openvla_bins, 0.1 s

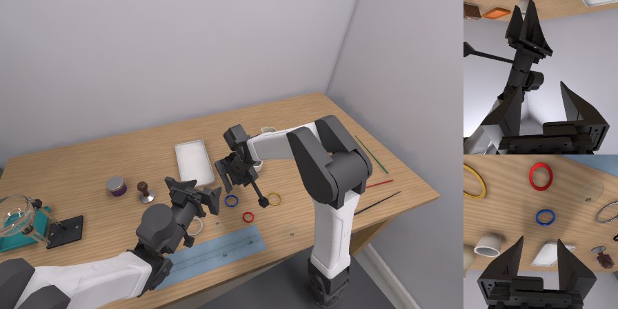R 17 116 802, -26 40 88, -87 30 -39, 66. L -69 90 636, 38 -69 61, -92 -21 34, 75. Camera 747, 0 -69 -73

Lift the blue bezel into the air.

124 135 136 130 127 120 224 128 127 128 132 125 129 255
